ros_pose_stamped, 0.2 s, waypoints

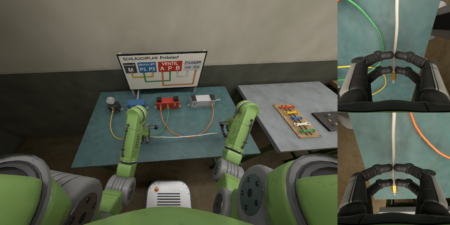R 433 -376 97, 0 0 -100, 100 6 0, 1, tips 18 -9 131, 18 8 131, -18 10 129, -18 -10 130. L 403 147 98, 0 0 -100, -100 -5 0, 1, tips 19 9 131, 18 -8 131, -18 -10 130, -18 10 130. Base. Head 0 54. Camera 105 -1 780, 59 0 -81, 0 -100 0
right_pose: {position: {x: 0.4332, y: -0.3765, z: 0.0973}, orientation: {x: -0.686, y: -0.728, z: 0.000, w: 0.002}}
right_gripper: {position: 0.0008}
right_thumb: {thumb_x: 0.0184, thumb_y: -0.0091, thumb_z: 0.1311}
right_index: {index_x: 0.0184, index_y: 0.0077, index_z: 0.1309}
right_middle: {middle_x: -0.0184, middle_y: 0.0103, middle_z: 0.1294}
right_ring: {ring_x: -0.0184, ring_y: -0.0096, ring_z: 0.1296}
left_pose: {position: {x: 0.4027, y: 0.1469, z: 0.0985}, orientation: {x: 0.726, y: -0.688, z: 0.000, w: 0.002}}
left_gripper: {position: 0.0006}
left_thumb: {thumb_x: 0.0186, thumb_y: 0.0087, thumb_z: 0.1311}
left_index: {index_x: 0.0184, index_y: -0.0080, index_z: 0.1310}
left_middle: {middle_x: -0.0184, middle_y: -0.0096, middle_z: 0.1297}
left_ring: {ring_x: -0.0184, ring_y: 0.0101, ring_z: 0.1296}
base: {forward: 0.0000, left: 0.0000, turn_left: 0.000}
head: {pan: 0.001, tilt: 0.942}

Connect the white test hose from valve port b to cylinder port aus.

right_pose: {position: {x: 0.4330, y: -0.3758, z: 0.0975}, orientation: {x: -0.683, y: -0.730, z: 0.005, w: -0.001}}
right_gripper: {position: 0.0000}
right_thumb: {thumb_x: 0.0182, thumb_y: -0.0002, thumb_z: 0.1251}
right_index: {index_x: 0.0184, index_y: -0.0061, index_z: 0.1229}
right_middle: {middle_x: -0.0184, middle_y: -0.0002, middle_z: 0.1235}
right_ring: {ring_x: -0.0184, ring_y: 0.0013, ring_z: 0.1237}
left_pose: {position: {x: 0.4025, y: 0.1473, z: 0.0985}, orientation: {x: 0.723, y: -0.690, z: -0.002, w: 0.002}}
left_gripper: {position: 0.0000}
left_thumb: {thumb_x: 0.0186, thumb_y: -0.0006, thumb_z: 0.1255}
left_index: {index_x: 0.0184, index_y: 0.0059, index_z: 0.1224}
left_middle: {middle_x: -0.0184, middle_y: 0.0021, middle_z: 0.1232}
left_ring: {ring_x: -0.0184, ring_y: -0.0009, ring_z: 0.1232}
base: {forward: 0.0082, left: -0.0022, turn_left: -0.008}
head: {pan: -0.001, tilt: 0.941}
